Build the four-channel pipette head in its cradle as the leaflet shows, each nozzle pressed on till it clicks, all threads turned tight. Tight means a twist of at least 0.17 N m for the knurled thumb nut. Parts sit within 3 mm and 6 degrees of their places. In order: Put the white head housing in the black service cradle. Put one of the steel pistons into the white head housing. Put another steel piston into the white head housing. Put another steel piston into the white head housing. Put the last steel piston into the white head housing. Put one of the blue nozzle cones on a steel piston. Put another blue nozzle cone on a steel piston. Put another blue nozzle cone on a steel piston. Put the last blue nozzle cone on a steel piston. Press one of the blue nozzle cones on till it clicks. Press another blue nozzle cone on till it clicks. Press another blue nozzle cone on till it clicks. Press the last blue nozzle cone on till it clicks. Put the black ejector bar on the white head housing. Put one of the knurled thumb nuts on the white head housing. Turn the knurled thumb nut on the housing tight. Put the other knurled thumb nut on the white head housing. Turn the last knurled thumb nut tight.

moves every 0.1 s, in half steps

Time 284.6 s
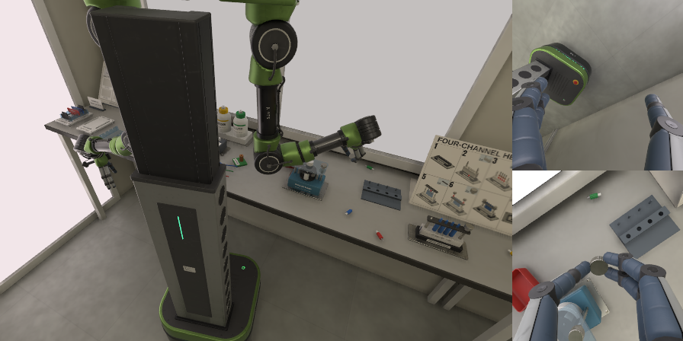C539 R609659478534589529558504419016t500483645i512516646m488516646e518637444 L330724509523597492470515594126t500575645i512426647m488426647e398637468

R596512404495530506500
R593512404494528508500
R593512404494528511500
R591510403493526512500
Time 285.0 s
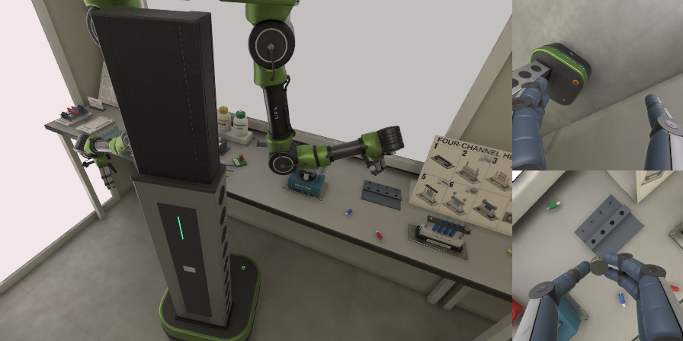C539 R625661461534592521543505410016t500483645i512516646m488516646e532635442 L330724509523597492470515594126t500575645i512426647m488426647e398637468

R592508402492526514500
R591508400491524516500
R589506399491524518500
R586504397490522520500
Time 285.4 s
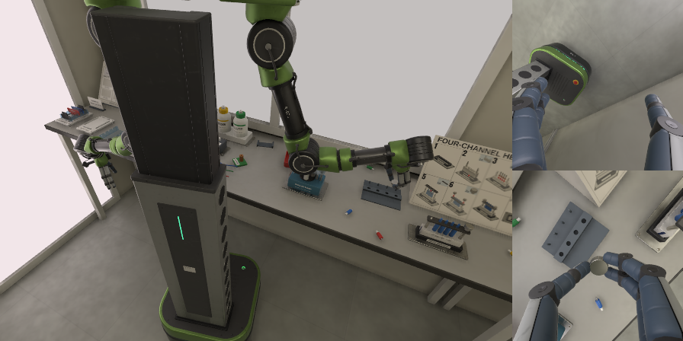C539 R641663443527596512529504404016t500483645i512516646m488516646e549630437 L330724509523597492470515594126t500575645i512426647m488426647e398637468

R584502396489520524500t500512495i500492497m500491497
R581500393488516526500
R580496392490514527500
R575494399490512527500
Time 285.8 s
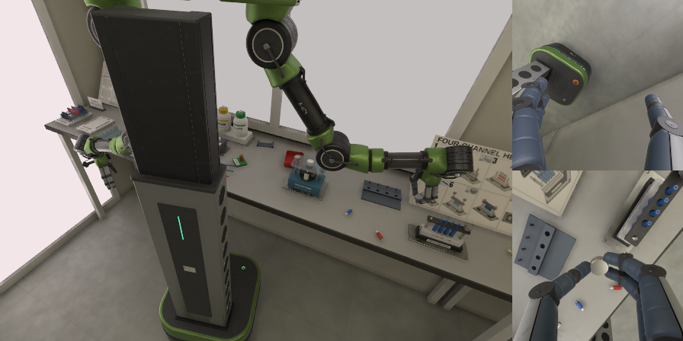C539 R656664425512599504518502402015t500483645i512516646m488516646e569617428 L330724509523597492470515594126t500575645i512426647m488426647e398637468

R559498417492510524500
R541502441494506518500
R518504466
hold
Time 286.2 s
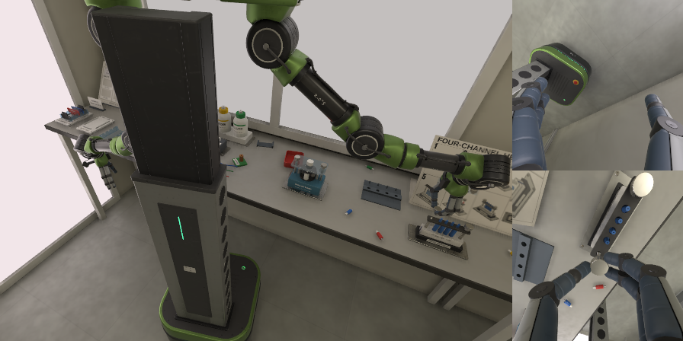C539 R665664412500600501513501401015t500484645i512516646m488516646e585600421 L331723509523597492470515594126t500575645i512426647m488426647e398637468

hold
hold
hold
hold
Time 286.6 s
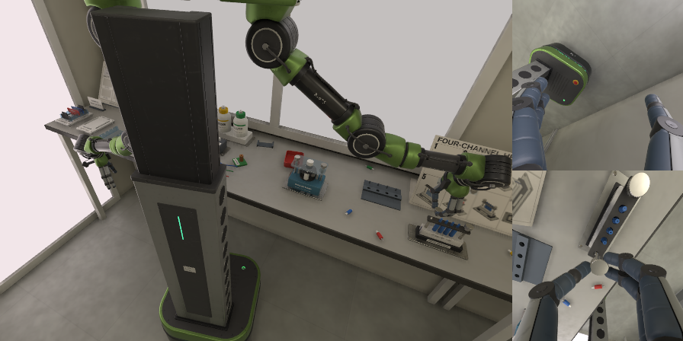C539 R664664412500600500513500401015t500484645i512516646m488516646e585600421 L330724509523597492470515594126t500575645i512426647m488426647e398637468

hold
hold
R496498502
hold
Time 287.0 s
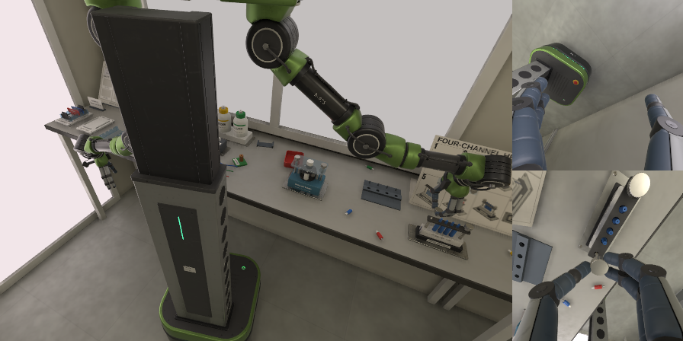C539 R664665412500600500513500401015t500484645i512516646m488516646e585600421 L331724509523597492470515594126t500575645i512426647m488426647e398637468

hold
hold
hold
R498510503497500500500
R496522505496500502500
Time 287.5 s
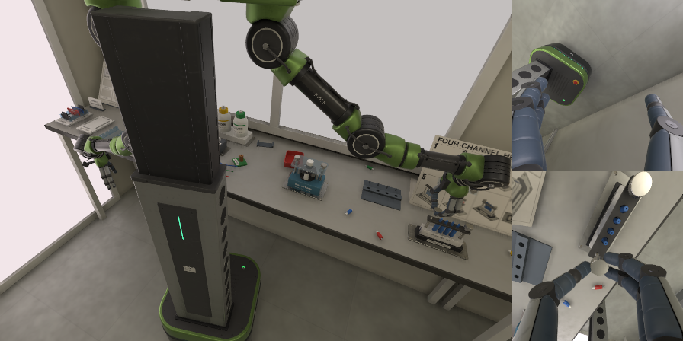C539 R664666413500600500513500401015t500484645i512516646m488516646e585600421 L331723509523597492470515594126t500575645i512426647m488426647e398637468

R496528505
R496524502497500500500
R497520500
R497516500
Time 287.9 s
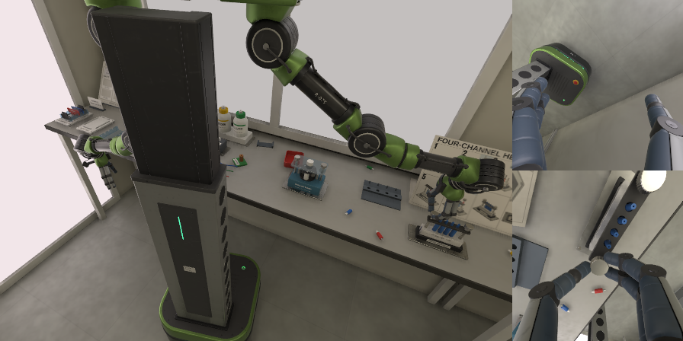C539 R664671413499600498513498401015t500484645i512516646m488516646e585600422 L331723509523597492470515594126t500575645i512426647m488426647e398637468

R498508499500504500500
R500502500500516500500
R501498498500554500500
R500500500500594500500
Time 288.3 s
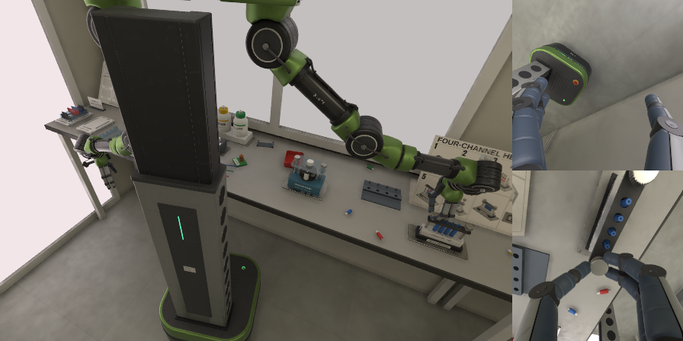C539 R664671413498600498495498400015t500484645i512516646m488516646e584601422 L330723509523597492470515594126t500575645i512426647m488426647e398637468

R500500497498622499500
R500498497500634497500
R500498497501636498500
R498500499501636498500
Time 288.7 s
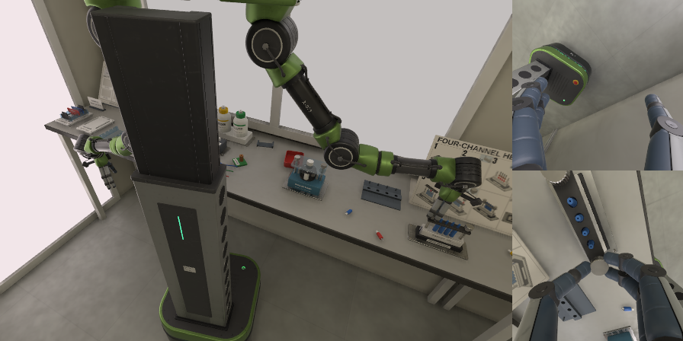C539 R665671413497600499425497433015t500484645i512516646m488516646e572615426 L330724509523597492470515594126t500575645i512426647m488426647e398637468

R498500499501636498500
R498498499498628499500
R500498500500590497500
R500498500498546499500
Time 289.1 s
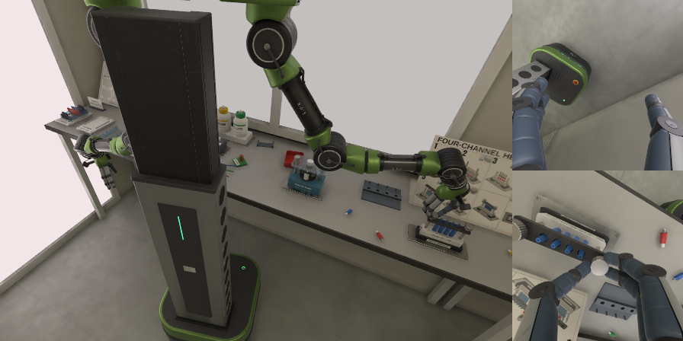C539 R665671413498600502400498495015t500484645i512516646m488516646e565621431 L330724509523597492470515594126t500575645i512426647m488426647e398637468

R500498500498514499500
hold
R498498499t500510496m500489496
Rt500508497i500493498m500492497
R498496499500498497500t500503499i500498499m500497499
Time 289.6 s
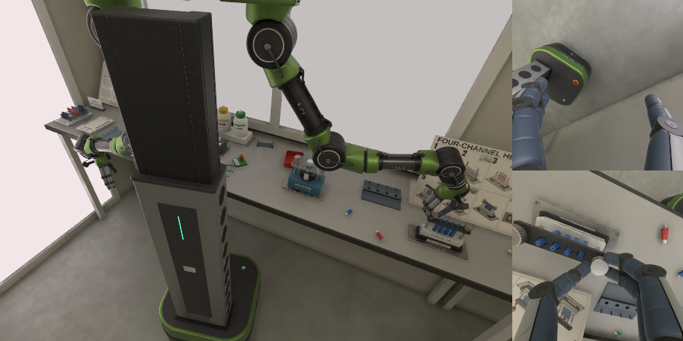C539 R665671413498600501400498498016t500483645i512516646m488516646e565621432 L330724509523597492470515594126t500575645i512426647m488426647e398637468

R497496500498488496500t500499500i500501500m500501500
R497496500498450496500t500498500i500502500m500502500
R496496499498408499500t500497500i500503500m500503500
R497496500500378500500
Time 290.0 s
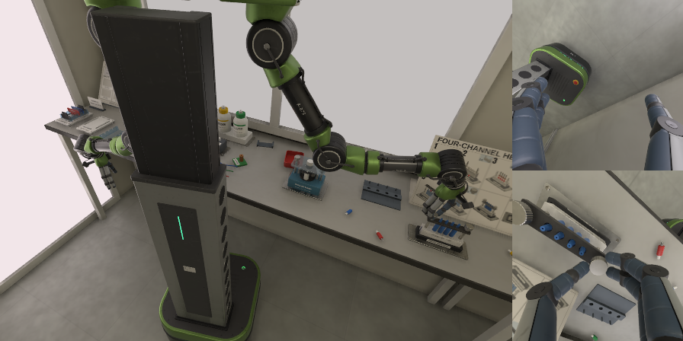C539 R664671413499600499407499464022t500480645i512519646m488519646e565621430 L330724509523597492470515594126t500575645i512426647m488426647e398637468

R497498500500366500500i500501500
R497498500503364500500
R499498502503362500500m500501500
R500496500503364500500
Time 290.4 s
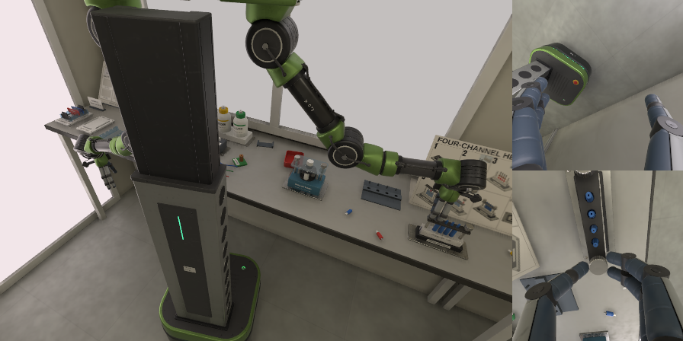C539 R664671413500600499463499407023t500480645i512520646m488520646e574612424 L330724509523597492470515594126t500575645i512426647m488426647e398637468

R497496500501370498500t500499500i500501500m500501500
R496496502503410500500t500498500
R496496502502454501500m500501500
hold
